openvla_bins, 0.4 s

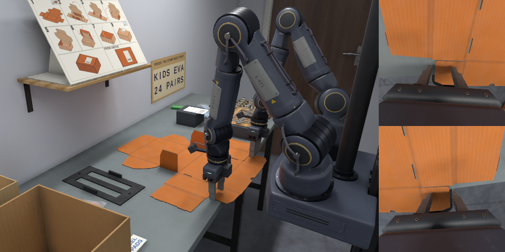R 272 111 1352, -8 95 29, 51 -21 83, 50. L 90 217 1066, 1 90 44, 52 -38 77, 50. Base. Camera 613, 3 -93 -37

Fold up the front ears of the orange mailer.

129 135 130 128 128 128 115 129 135 130 127 128 129 115 128 128 128
